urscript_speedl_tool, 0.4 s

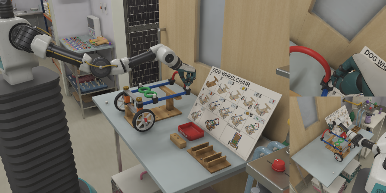R 195 549 1331, 13 99 10, 89 -16 43, 0, tips 15 42 124, 24 49 125, 6 50 125, -9 41 63, -21 40 57. Base. Camera 734, -2 42 91, 100 5 0

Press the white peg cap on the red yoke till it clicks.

speedl(in_tool([-0.003, -0.001, 0.000, 0.00, 0.00, 0.00]), a=5)
rq_move(255)
set_thumb([0.001, 0.004, -0.003])
set_index([0.001, 0.000, -0.003])
set_middle([0.001, -0.002, -0.002])
set_ring([0.000, 0.000, -0.004])
set_little([0.000, 0.000, 0.000])
set_base([0.000, 0.000, 0.000])
